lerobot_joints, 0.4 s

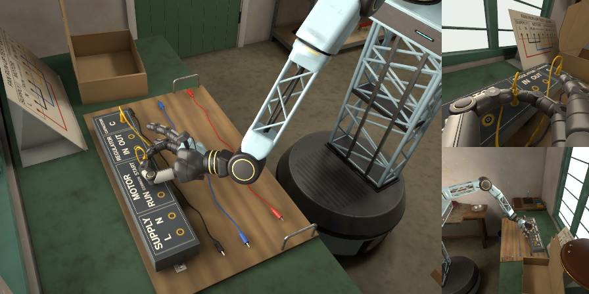R joints -18 77 -6 76 74 -60 64, 965 -10 81, 67 -69 -25, -71 -70 3, 4, tips 0 -15 157, 30 94 177, 0 13 160, -30 95 177. Torso joints 615. Camera 1213 660 847, -42 -57 -71, -84 53 7
{"j1.pos": -18.2, "j2.pos": 77.3, "j3.pos": -6.2, "j4.pos": 76.3, "j5.pos": 73.5, "j6.pos": -59.6, "j7.pos": 64.1, "grip.pos": 3, "thumb_x.pos": 0.0, "thumb_y.pos": -14.9, "thumb_z.pos": 157.4, "index_x.pos": 30.3, "index_y.pos": 94.4, "index_z.pos": 176.6, "middle_x.pos": 0.0, "middle_y.pos": 12.8, "middle_z.pos": 160.3, "ring_x.pos": -30.3, "ring_y.pos": 94.5, "ring_z.pos": 176.5, "t1.pos": 614.5}

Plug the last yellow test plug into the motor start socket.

{"j1.pos": -18.2, "j2.pos": 77.4, "j3.pos": -6.2, "j4.pos": 76.2, "j5.pos": 73.6, "j6.pos": -59.7, "j7.pos": 64.1, "grip.pos": 15, "thumb_x.pos": 0.0, "thumb_y.pos": -24.8, "thumb_z.pos": 159.4, "index_x.pos": 30.3, "index_y.pos": 122.6, "index_z.pos": 158.9, "middle_x.pos": 0.0, "middle_y.pos": 22.4, "middle_z.pos": 160.3, "ring_x.pos": -30.3, "ring_y.pos": 122.2, "ring_z.pos": 158.9, "t1.pos": 614.5}
